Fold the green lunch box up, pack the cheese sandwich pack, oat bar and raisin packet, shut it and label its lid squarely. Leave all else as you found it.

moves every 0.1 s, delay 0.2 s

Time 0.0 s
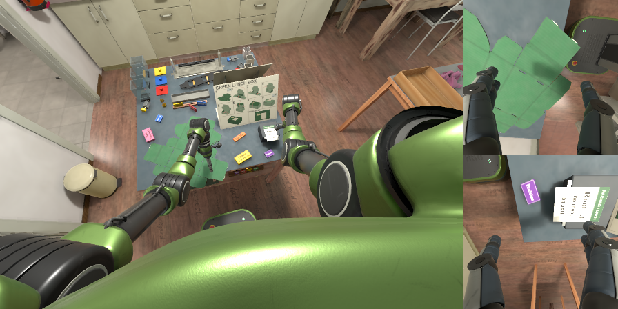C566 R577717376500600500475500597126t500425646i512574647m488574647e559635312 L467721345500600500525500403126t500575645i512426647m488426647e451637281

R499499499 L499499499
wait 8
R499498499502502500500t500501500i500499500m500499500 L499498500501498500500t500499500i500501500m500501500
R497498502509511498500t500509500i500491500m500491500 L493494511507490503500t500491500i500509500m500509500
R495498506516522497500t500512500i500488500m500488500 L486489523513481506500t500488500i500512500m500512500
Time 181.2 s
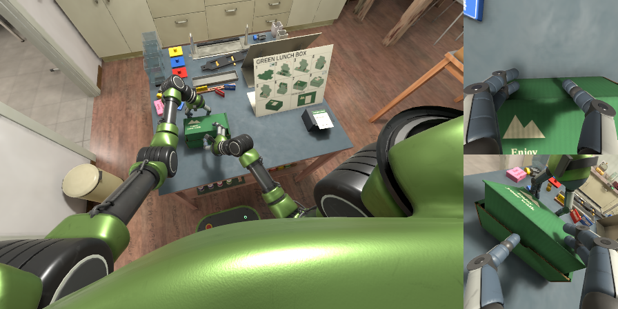C566 R475673357459545579561449560070t500457646i512543646m488546647e556650253 L457685393498599510600501505069t500544645i512457647m488458647e442623300

R499513498477506511500m500495500
R500511498484505509500
R500506499
R500502499496501503500m500496500
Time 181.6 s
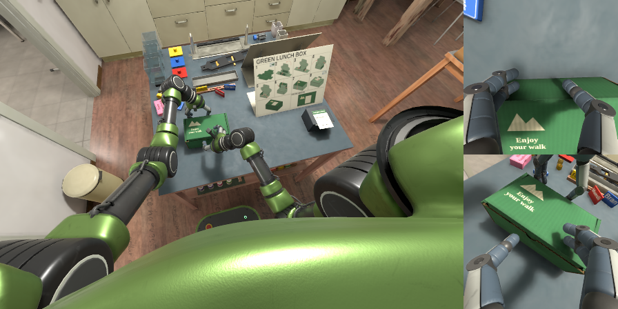C566 R475677355458564564568476569070t500456646i512543646m488544647e553651257 L457685392498599510600502504069t500544645i512457647m488458647e442623300

R500499499 L499496499501500500500
R499488501 L495482502503500499500
R499474504 L489466504506500499500
R498460507m500498500 L481453498510501498500
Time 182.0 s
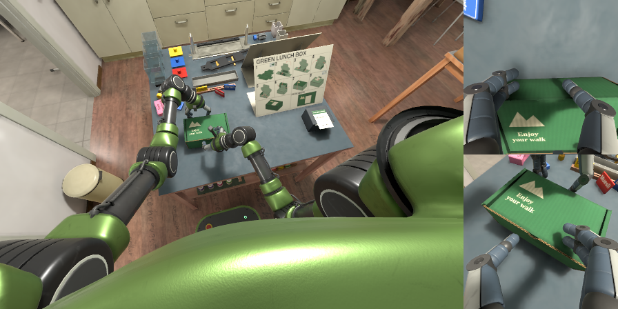C566 R475679355456567560571484569070t500456646i512543646m488543646e552651258 L457685393498599510600502504069t500544645i512457647m488458647e442623300

R498457508m500502500 L476448488514501498500
R499467505 L472447479517502497500
R499480503 L472449476518502497500
L479462481514501498500
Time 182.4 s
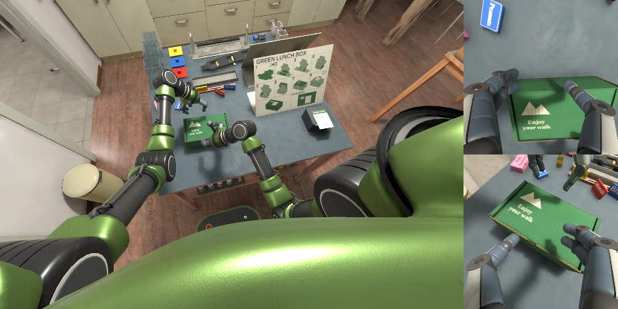C566 R474670356456567560571485569068t500456646i512543646m488540647e550651261 L452673393500598519600499504069t500544645i512457647m488458647e440627295

Rm500501500 L488478488
hold
hold
hold
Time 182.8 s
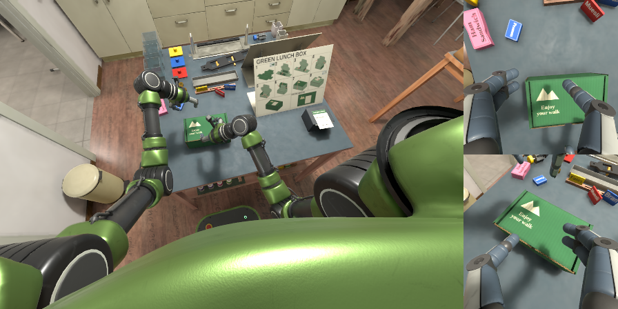C566 R474665358456567560571485569069t500456646i512543646m488542647e549651263 L445660388503594534600496502069t500544645i512457647m488458647e437634286

hold
L480506508502495501500
L460512518504489502500
L442518526506484503500
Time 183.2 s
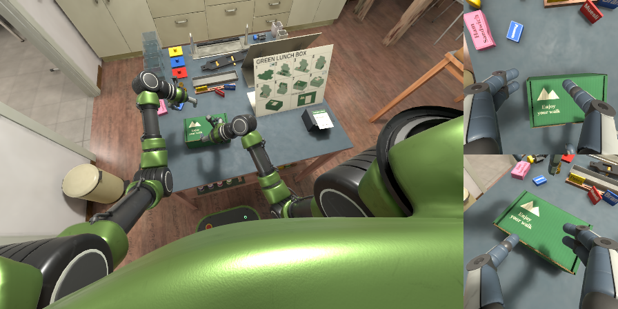C566 R474665358456567560571485569070t500456646i512543646m488542647e549651263 L445659387503594535600496502069t500544645i512457647m488458647e437634285

L434520530507482503500
L432521530507482503500
L432521531507481504500
L432522531507481504500
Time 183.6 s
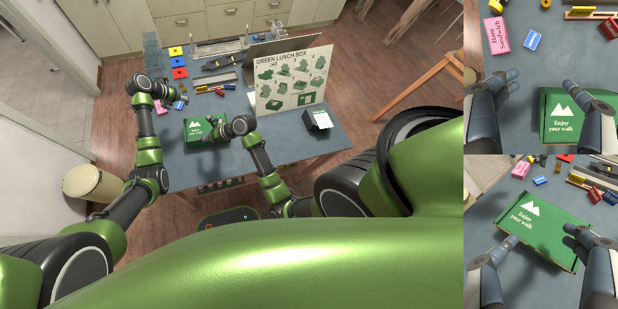C566 R474665358456567560571485569070t500456646i512543646m488542647e549651263 L431664394496592539599498515069t500544645i512457647m488458647e433633287

L435523530507481504500
L446528525506485503500
L461533520505489502500
L476537514
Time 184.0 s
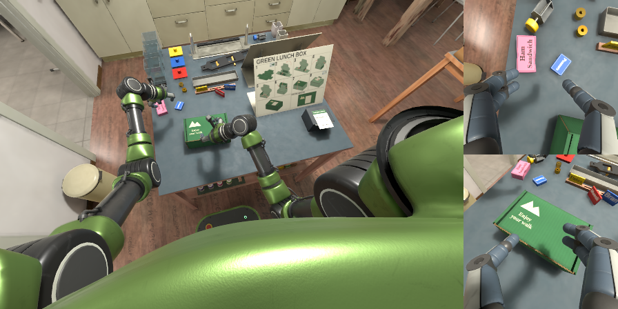C566 R474665358456567560571485569070t500456646i512543646m488542647e549651263 L409671404484589543594500534069t500544645i512457647m488458647e426629291

L488538509
L495528504
hold
hold
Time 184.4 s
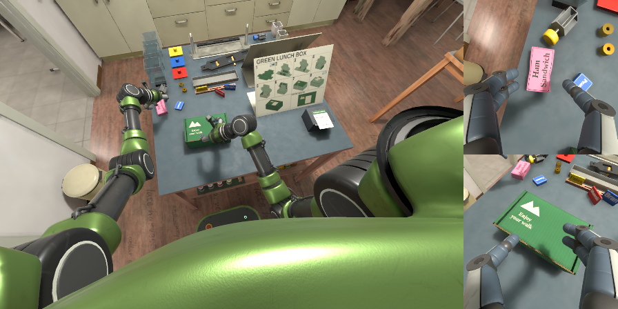C566 R474665358456567560571485569070t500456646i512543646m488542647e549651263 L399682410479587545590500543069t500544645i512457647m488458647e423624296

hold
hold
hold
hold
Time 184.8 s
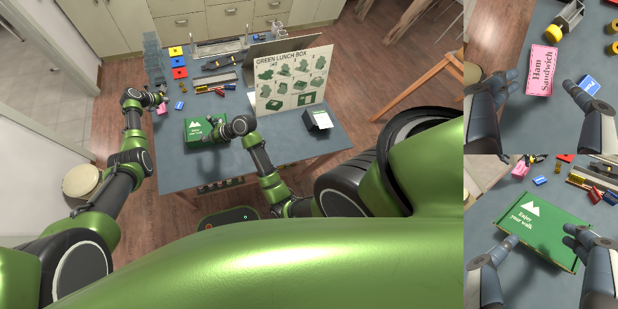C566 R474665358456567560571485569070t500456646i512543646m488542647e549651263 L398686410479587545590500543069t500544645i512457647m488458647e422622297

hold
L501499500
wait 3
L501509501500502500500
L501520503500503500500
L501527504500503500500
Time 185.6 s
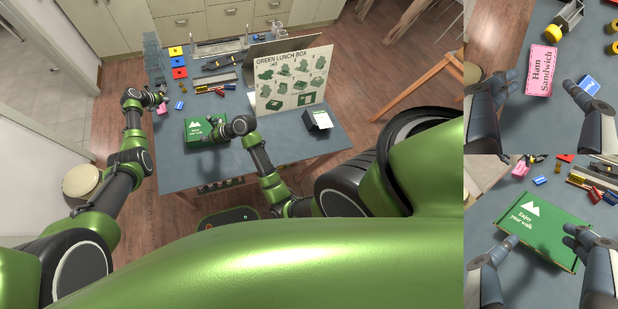C566 R474665358456567560571485569070t500456646i512543646m488542647e549651263 L399686411479587545590500543069t500544645i512457647m488458647e422622297

L500527504
L500518502
L500509500
hold
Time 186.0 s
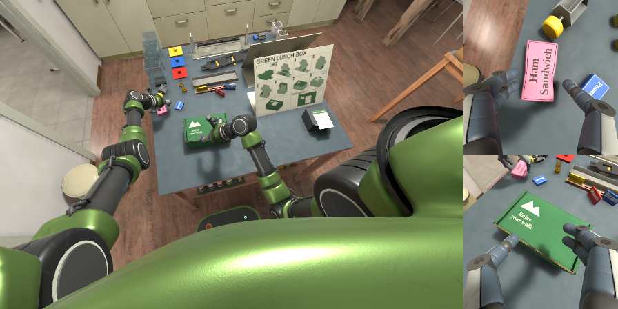C566 R474665358456567560571485569070t500456646i512543646m488542647e549651263 L399693412480587546591500541069t500544645i512457647m488458647e420616302

hold
Lm500499500
Lt500496500i500504500m500504500
Lt500488500i500511500m500511500
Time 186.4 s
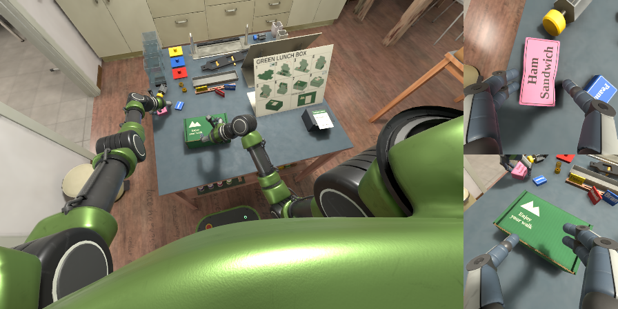C566 R474665358456567560571485569070t500456646i512543646m488542647e549651263 L398696413480587546591500541069t500544645i512457647m488458647e419612305

Lt500498500i500501500m500502500
Lt500498500i500501500m500502500
Lt500499500i500502500m500503500
Lt500497500
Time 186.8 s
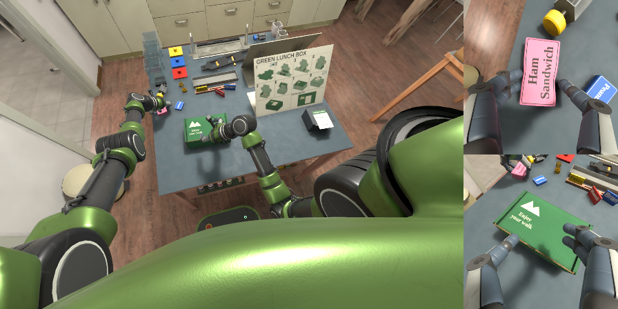C566 R474665358456567560571485569070t500456646i512543646m488542647e549651263 L398696413480587546591500541057t500537646i512464647m488463647e419611305

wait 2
Lt500499500m500503500
Lt500499500
Li500501500
Lt500499500
Lt500499500i500502500m500503500
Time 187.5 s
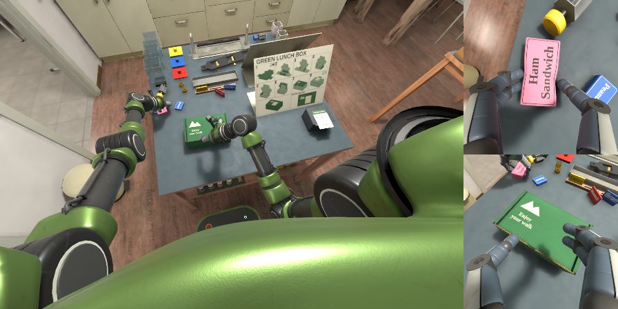C566 R474665358456567560571485569070t500456646i512543646m488542647e549651263 L398696413480587546591500541054t500536646i512465647m488464647e419611305

hold
Lt500499500m500504500
Lt500499500
Lt500499500
Li500502499
Lt500499499m500503499
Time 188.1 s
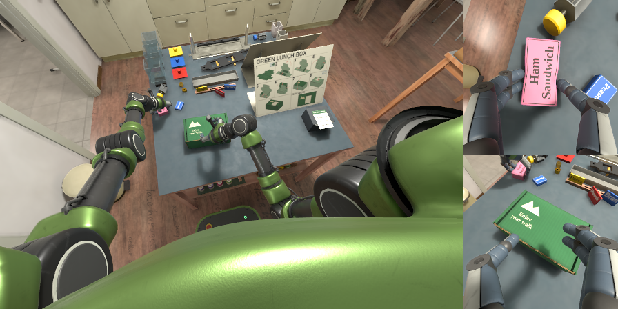C566 R474665358456567560571485569070t500456646i512543646m488542647e549651263 L398696413480587546591500541052t500534646i512466647m488465647e419611305

Lt500499500
L501499498t500499500i500501500m500503500
hold
Lt500499500
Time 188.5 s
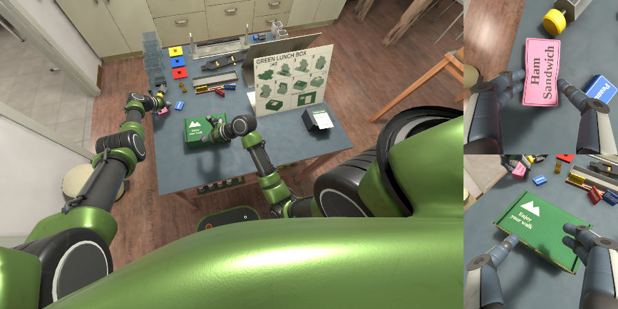C566 R474665358456567560571485569070t500456646i512543646m488542647e549651263 L398696413480587545591500541049t500533645i512468646m488467646e419611305

hold
Lt500499500i500501500m500502500
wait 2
L501499496t500499500
L503499492i500501500
L507499484500499500500m500502500
L512499475500498500500m500502500
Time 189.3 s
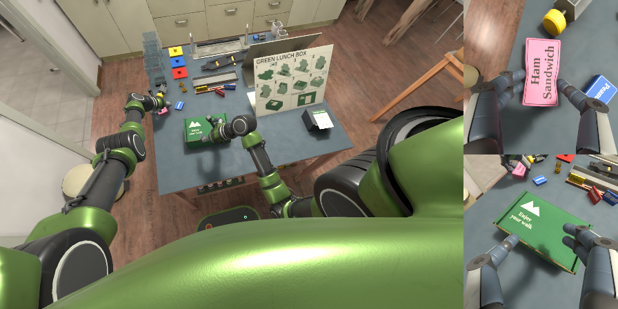C566 R474665358456567560571485569070t500456646i512543646m488542647e549651263 L398696413480587546591500541048t500533645i512468646m488467647e419612305

L515499469500497500500t500499500
L517499466500496500500i500502500m500502500
L517499465500496500500
L518499465500496500500
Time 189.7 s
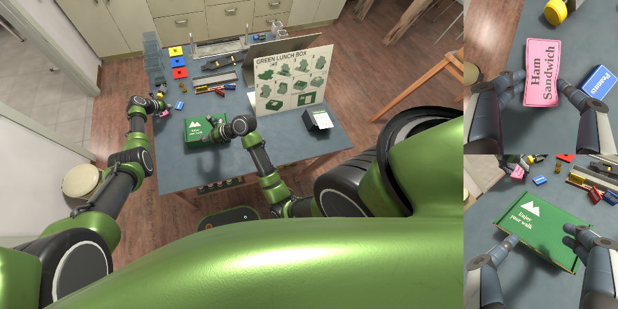C566 R474665358456567560571485569070t500456646i512543646m488542647e549651263 L401696407479587545591500542047t500532645i512468646m488469647e423624295

L518499465500496500500
L518499465500496500500
L517499466500496500500
L517499466500497500500
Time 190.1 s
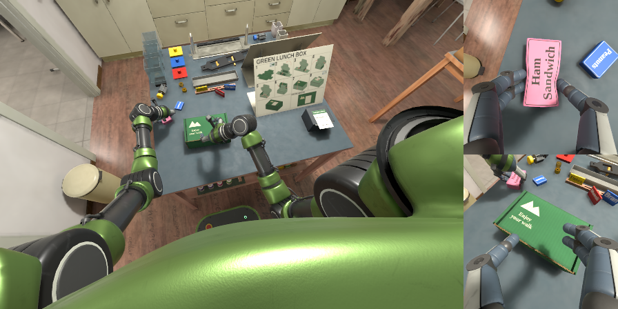C566 R474665358456567560571485569070t500456646i512543646m488542647e549651263 L406696397477587544589500545046t500532645i512469646m488469647e429636282

L516499469500497500500
L514499472501497500500
L511499479
L508499484500498500500
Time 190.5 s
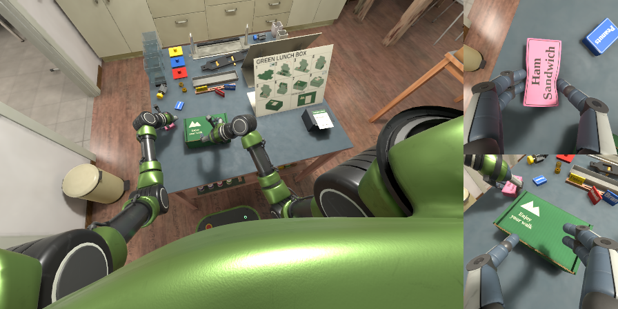C566 R474665358456567560571485569070t500456646i512543646m488542647e549651263 L411696386476587543587500549046t500532645i512469646m488469647e433642270

hold
L503499495
hold
hold
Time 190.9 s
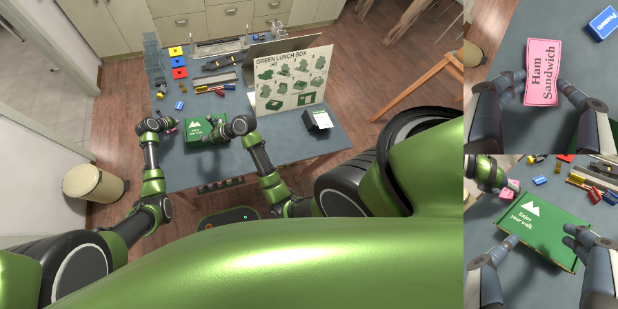C566 R474665358456567560571485569070t500456646i512543646m488542647e549651263 L414696381475587543586500551046t500532645i512469646m488469647e435645264

hold
Li500501500
Lt500502500i500498500m500498500
Lt500506500i500493500m500493500
Lt500509500i500490500m500490500
hold
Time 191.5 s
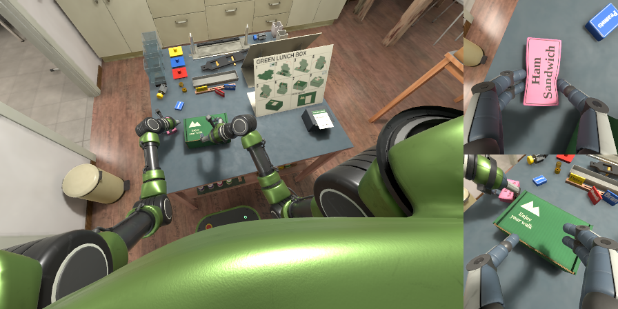C566 R474665358456567560571485569070t500456646i512543646m488542647e549651263 L415696380475587543586500551048t500534646i512468647m488468647e436645264

hold
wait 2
L500497499
L500487499
L500473499
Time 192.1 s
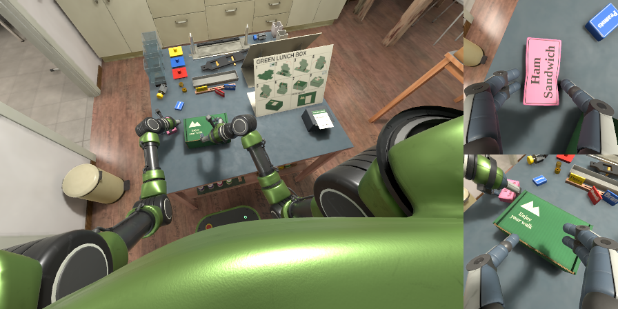C566 R474665358456567560571485569070t500456646i512543646m488542647e549651263 L415696380475587543586500551065t500542645i512459647m488460647e435645264

L500455500
L500440499
L500430499
L501428499
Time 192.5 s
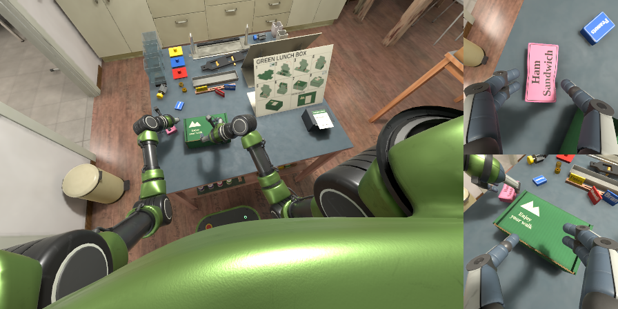C566 R474665358456567560571485569070t500456646i512543646m488542647e549651263 L414690380475587543586500551065t500542645i512459647m488460647e435645264

L500446499
L501468499
hold
hold
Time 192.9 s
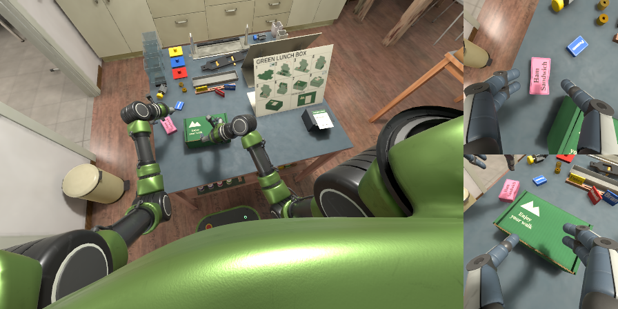C566 R474665358456567560571485569070t500456646i512543646m488542647e549651263 L414669381475587543586500551065t500542645i512459647m488459647e435644267

hold
hold
R525501504506500497500t500504500i500495500m500496500
R550502510511500493500t500512500i500488500m500488500
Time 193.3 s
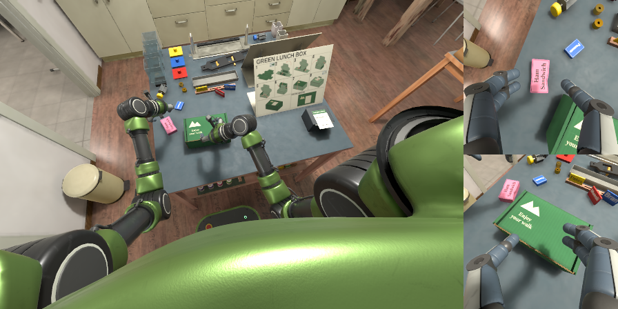C566 R474665358456567560571485569070t500456646i512543646m488542647e549651263 L415666380475587543586500551065t500542645i512459647m488459647e434644268

R572504514516499490500t500512500i500488500m500488500
R580504516518499489500t500512500i500488500m500488500
R582504517518499489500t500511500i500489500m500489500
R582504517518499489500t500509498i500494499m500494499
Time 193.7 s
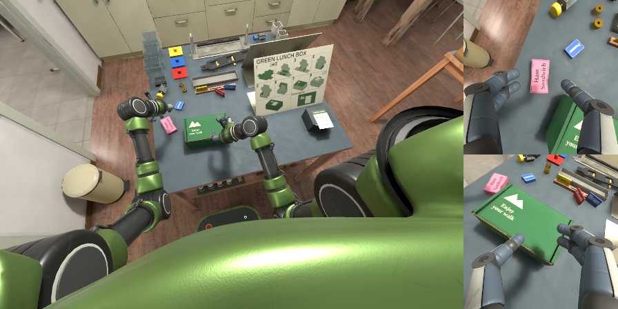C566 R489666361460563567569473567048t500467646i512532646m488532647e551651259 L415666380475587543586500551065t500542645i512459647m488459647e435644268

R583505517518500488500t500503500i500498500m500498500
R583505517519500488500t500506498i500496499m500496499
R583505517519500488500t500516495i500488497m500488497
R583505517519499488500t500502500i500499500m500498500
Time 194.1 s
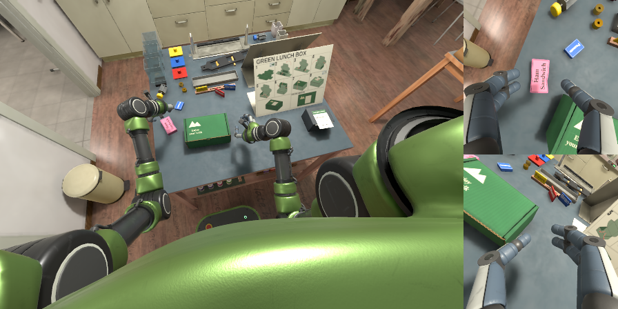C566 R514667367465553577564453561032t500476645i512525646m488525646e551650252 L415666380475587543586500551065t500542645i512459647m488459647e434644268

R583505517519499488500t500508498i500493499m500493499
R584505517519500488500t500491503i500504502m500504502
R584505515519500488500
R585505512518500488500m500505501
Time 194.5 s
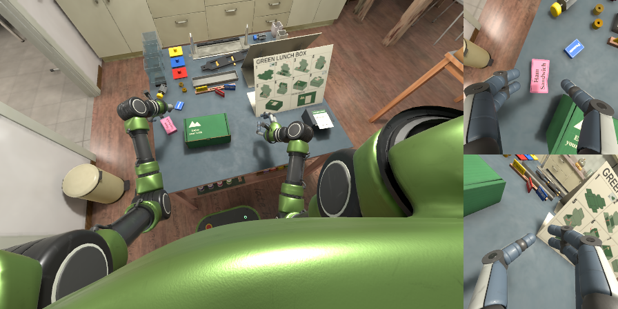C566 R539668373470540586556434550016t500485643i512518645m488518645e548650250 L414666381475587543586500551065t500542645i512459647m488459647e434644268

R585505506518500487500t500497501
R585506499517500485500
R584506490514500483500
R583507481511500481500
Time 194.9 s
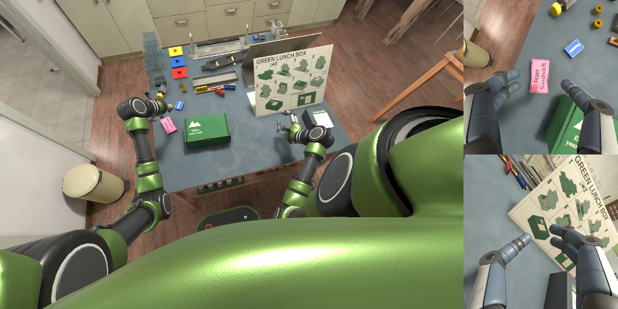C566 R565670376473526593547419536028t500476645i512522646m488522646e547651255 L414666380475587543586500551065t500542645i512459647m488459647e434644268

R581506473509500479500
R579507467508500479500
R577507463508500478500
R575507462508500479500
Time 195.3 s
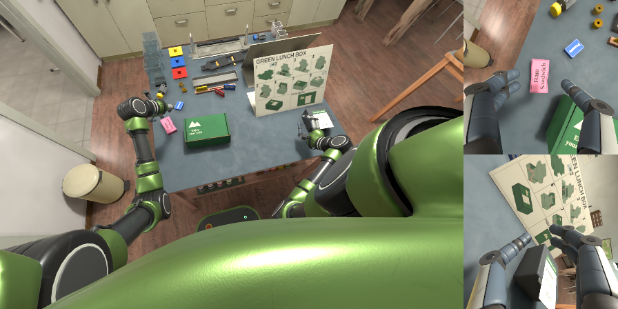C566 R591672371476519595529408526029t500476646i512522646m488523646e549651260 L414666380475587543586500551065t500542645i512459647m488459647e434644268

R570506463507501480500
R562505467506501483500
R549504474505501486500
R535503481503500490500
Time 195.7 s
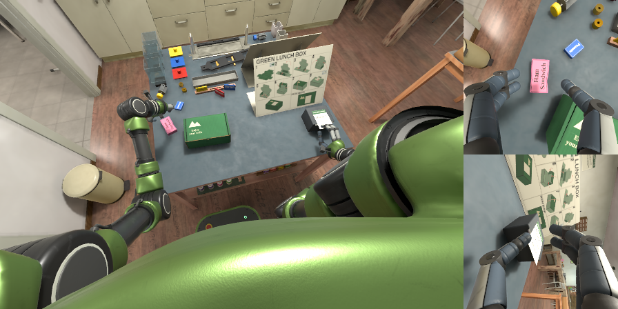C566 R611674361479516596511402519029t500476646i512522646m488523646e553651263 L414666380475587543586500551065t500542645i512459647m488459647e434644268

R521501489502500494500
L499499499
hold
hold
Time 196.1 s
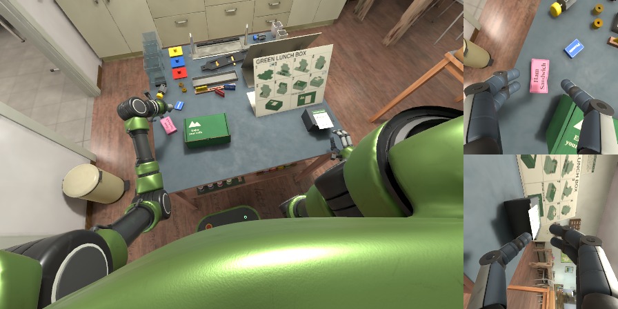C566 R624675354481514597498401514029t500476646i512522646m488523646e557651264 L414666381475587543586500551065t500542645i512459647m488459647e434644268

hold
R500509508
R500519518
R499524526500501500500
R498522529
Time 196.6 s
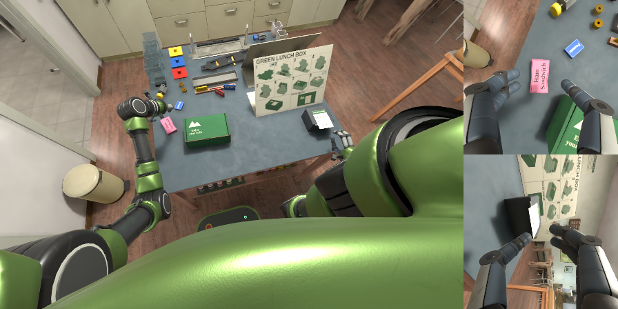C566 R625675354482514597498401514029t500476646i512522646m488523646e557650264 L414666381475587543586500551065t500542645i512459647m488459647e434644268

R497515528
R496508527
R495503526
R495501523
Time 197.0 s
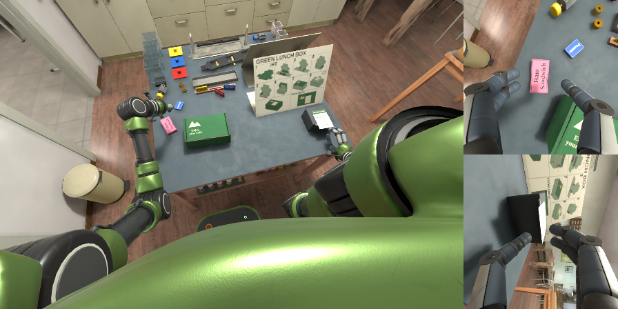C566 R625682362482514597498401514029t500476646i512522646m488523646e560650267 L414666381475587543586500551065t500542645i512459647m488459647e434644268

R496499517
hold
hold
hold
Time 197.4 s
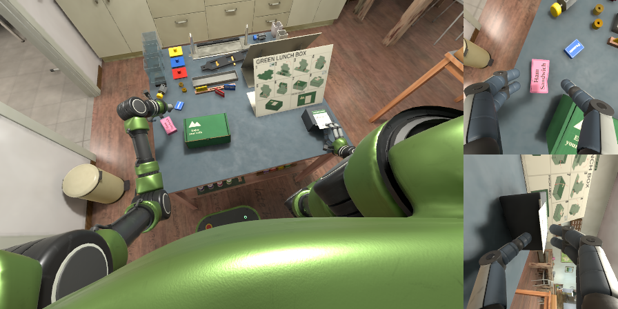C566 R623683371482514597498401514029t500476646i512522646m488523646e562650270 L414666380475587543586500551065t500542645i512459647m488459647e434644268

hold
Rt500505500i500496500m500495500
hold
Rt500505500i500495500
Rt500505500i500495500m500495500
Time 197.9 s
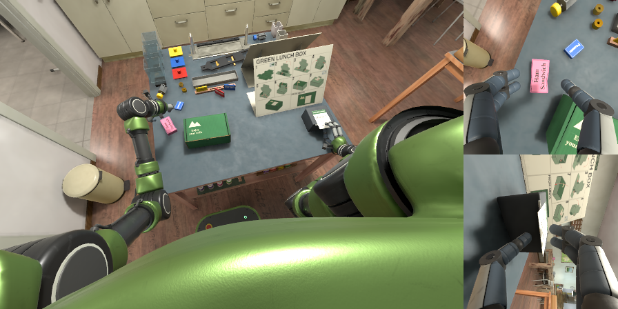C566 R623683372482514597498401514027t500477646i512521646m488522646e563650270 L414666380475587543586500551065t500542645i512459647m488459647e434644268

Rt500505500i500495500m500495500
Rt500505500i500495500
Rt500505500i500495500m500495500
Rt500505500i500495500m500495500
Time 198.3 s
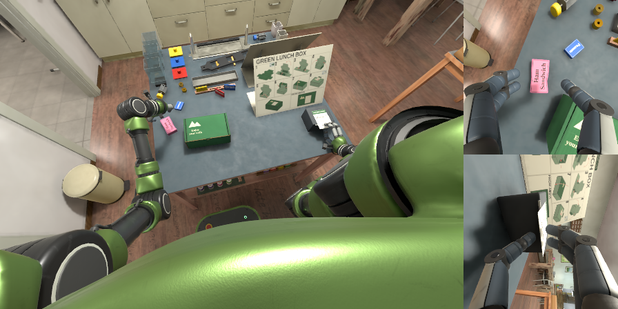C566 R623683372482514597498401514014t500484646i512515646m488516646e563650270 L414666380475587543586500551065t500542645i512459647m488459647e434644268

Rt500505500i500495500m500495500
Rt500505500i500495500m500495500
Rt500505500i500498500m500495500
Rt500501499m500499499
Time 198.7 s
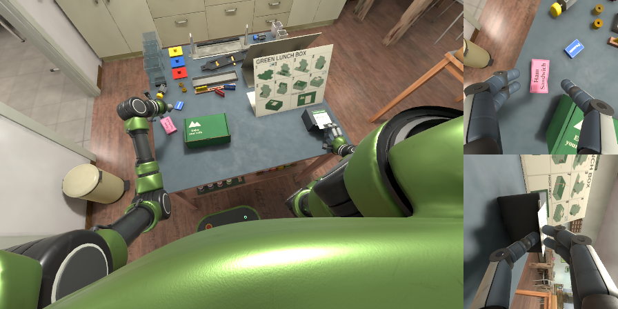C566 R623683372482514597498401514003t500490646i512510647m488510647e563650270 L414666380475587543586500551065t500542645i512459647m488459647e434644268

Rt500503498i500496498m500497498
Rt500507496i500493497m500494497
Rt500510495i500492496m500492497
hold
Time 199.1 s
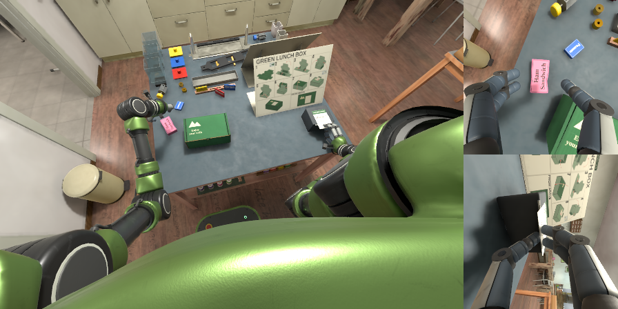C566 R623683372482514597498401514000t500493645i512508647m488509646e563650270 L414666380475587543586500551065t500542645i512459647m488459647e434644268

Ri500492497
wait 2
R500495496
R501491492
R502487488
R502485484m500493497
R503482481i500492497m500492497
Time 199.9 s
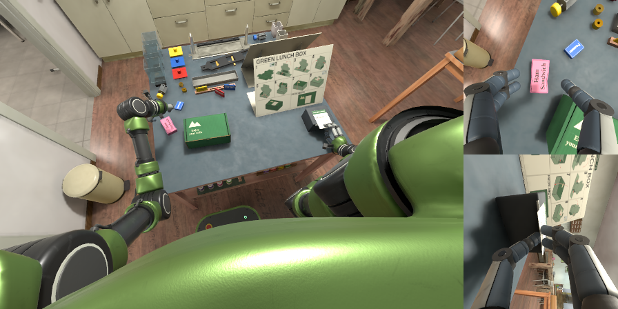C566 R623682372482514597498401514000t500494645i512508646m488508646e563650270 L414666380475587543586500551065t500542645i512459647m488459647e434644268

R503480479
R504477476
R504474474t500504499i500495498m500494497
R505470470
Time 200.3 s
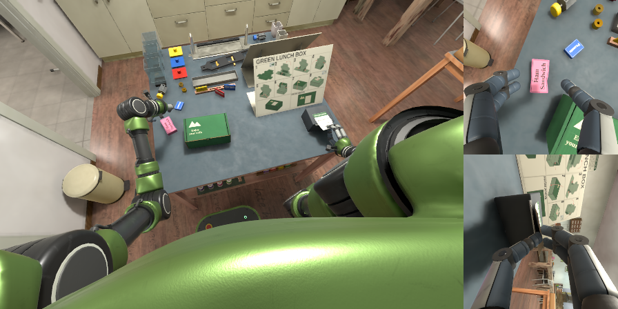C566 R624678367483514597498401514000t500495644i512507646m488508647e561650268 L414666380475587543586500551065t500542645i512459647m488459647e434644268

R505468468
R504475475
R502485485t500506497i500494497m500493497
Rt500504498i500495497m500494497
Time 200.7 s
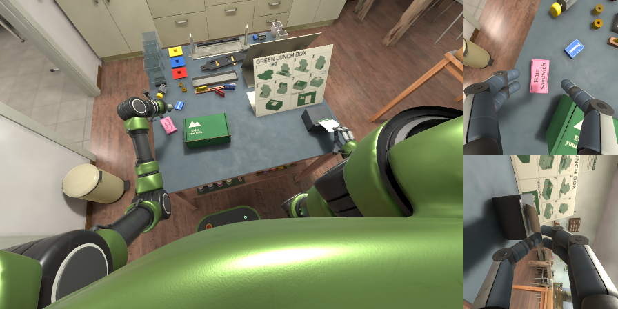C566 R626669358483515597498401514000t500494644i512507647m488508646e559650266 L414666380475587543586500551065t500542645i512459647m488459647e434644268

R500497497
Ri500495498
hold
R496499501 L503499499500501500500t500496500i500504500m500504500
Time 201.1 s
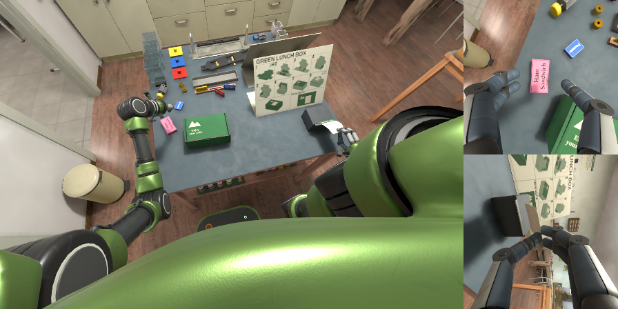C566 R626666355483514597498401514000t500494644i512507646m488508646e559650265 L414666381475587543586500551065t500542645i512459647m488459647e434644268

R479499511 L523497501495506497500t500488500i500512500m500512500
R459499523 L545495503490512495500t500488500i500512500m500512500
R442498532 L563492503485518493500t500488500i500512500m500512500
R434497537 L571490502483521493500t500496499i500503499m500503499
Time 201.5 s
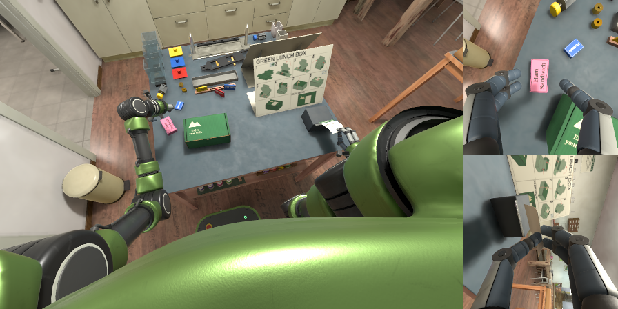C566 R625666355482514597498401514000t500494644i512507646m488507646e558650265 L416666381476587542587500550057t500537646i512463647m488463647e434644268

R432497538 L573487498482522493500t500485495i500511497m500512497
R431497537t500506498i500494497m500493497 L569485495482522494500t500498500i500502500m500502500
R430498535t500507497i500493497m500492497 L551488494487517496500t500489497i500509498m500509498
R429498533 Lt500504502i500499501m500498501
